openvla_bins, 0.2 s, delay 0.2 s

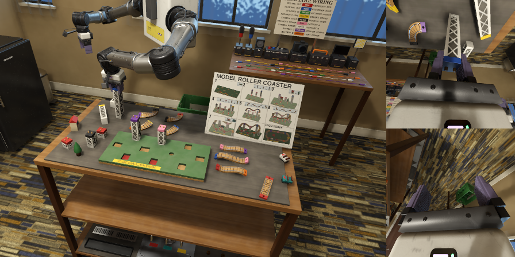R -653 -488 1594, -6 81 58, -56 -51 65, 94. L -370 -195 1273, 1 68 74, -95 -23 22, 30. Base. Camera 782, 6 -81 -58

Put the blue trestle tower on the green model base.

128 128 128 128 128 128 255 146 125 111 128 127 127 1 128 128 128
